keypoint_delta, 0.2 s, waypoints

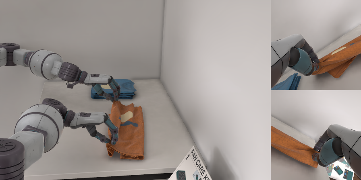R -81 709 1178, 54 84 -2, 84 -54 -2, 1, tips 22 51 151, 27 72 155, 6 71 154. L -88 704 1565, 54 84 1, -84 54 -1, 0, tips 19 -52 151, 28 -69 154, 6 -68 153. Base. Camera 775, 1 39 92, 100 -3 0

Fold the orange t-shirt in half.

R485515500504497500496502500t502524490i501479491m500492497 L483516500496502499496503499t505476489i501521491m500508496
